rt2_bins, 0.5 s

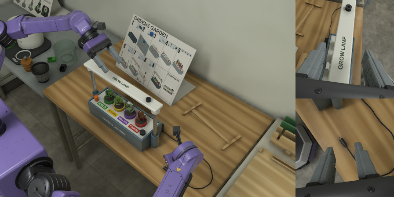R 480 -378 154, 26 46 -85, 92 -38 8, 35. L 529 7 336, 6 -80 -60, -100 -7 -1, 64. Base. Camera -16 -757 1133, 47 49 -73, 72 -70 0

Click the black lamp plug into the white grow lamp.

0 136 141 80 105 147 189 160 128 128 128 128 128 128 82 128 128 128
